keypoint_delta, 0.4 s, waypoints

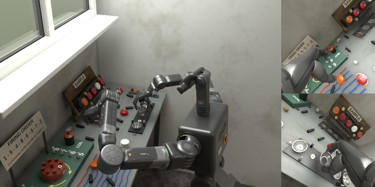R 30 1038 1577, 0 100 0, -98 0 18, 49, tips 15 13 124, 24 77 126, 7 78 125, -10 42 56, -22 42 51. L -210 899 1208, 0 100 0, 88 0 -47, 74, tips 15 -2 124, 24 -91 125, 6 -91 125, -10 -40 66, -21 -39 59. Base. Camera 1132, 1 51 86, 100 -2 0

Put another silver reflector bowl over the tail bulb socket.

R506529533485500499516501502t501518497i499491499m500491498r500500501l500500500 L500500500496499503504499498t500500500i500500500m500500500r500500500l500499500
